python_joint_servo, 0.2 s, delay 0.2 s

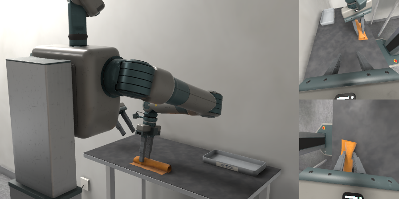R joints 70 11 -97 94 -97 82 -2, 472 41 25, -22 0 -97, 97 -7 -22, 28. L joints 69 57 -91 92 124 -54 -80, 578 232 99, -5 -71 -71, -100 7 0, 60. Torso joints 775. Base. Camera -788 -948 677, 78 59 -22, 61 -80 0
right.servo_j([1.229, 0.191, -1.694, 1.639, -1.700, 1.429, -0.034])
right.gripper.move(0.028)
left.servo_j([1.205, 0.990, -1.590, 1.602, 2.173, -0.943, -1.393])
left.gripper.move(0.060)
torso.move(0.775)
base.move(0.000, 0.000, 0.000)

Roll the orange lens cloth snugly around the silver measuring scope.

right.servo_j([1.236, 0.116, -1.920, 2.039, -2.397, 1.611, 0.554])
right.gripper.move(0.022)
left.servo_j([1.208, 0.990, -1.590, 1.602, 2.173, -0.946, -1.389])
torso.move(0.773)
